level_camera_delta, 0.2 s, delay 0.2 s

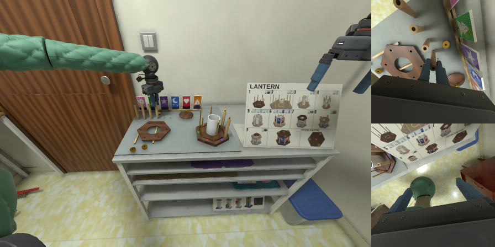R 432 126 348, 0 100 0, 99 0 -16, 110. L -176 331 655, 1 100 0, 61 -1 79, 14. Base. Camera 446, 0 59 81, 100 0 0

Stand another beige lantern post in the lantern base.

R500500500 L559458459500500500496 B500500500
